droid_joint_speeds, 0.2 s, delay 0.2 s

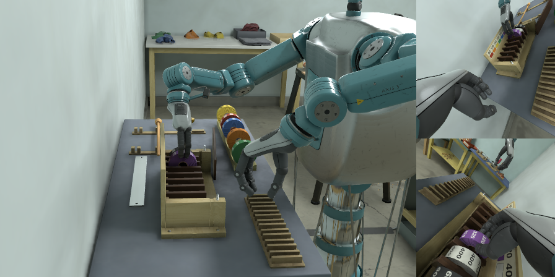R joints 59 13 -53 77 74 -77 -43, 490 7 121, 0 1 -100, 0 100 1, 19, tips 15 28 124, 24 62 125, 7 62 125. L joints 43 110 -56 122 110 -33 -22, 350 424 204, 0 0 -100, -88 48 0, 24, tips 15 -27 124, 24 -66 125, 6 -67 126. Torso joints 382. Base. Camera 531 1236 601, -8 -94 -34, -100 8 3

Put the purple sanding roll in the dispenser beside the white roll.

[-0.03, 0.00, -0.01, -0.03, -0.01, 0.03, -0.04, 0.95, 0.000, 0.000, 0.000, 0.000, 0.000, 0.000, 0.000, 0.000, 0.000, 0.00, 0.00, 0.00, 0.00, 0.00, 0.00, 0.00, 0.75, 0.000, 0.000, 0.000, 0.000, 0.000, 0.000, 0.000, 0.000, 0.000, 0.000, 0.000, 0.000, 0.00]
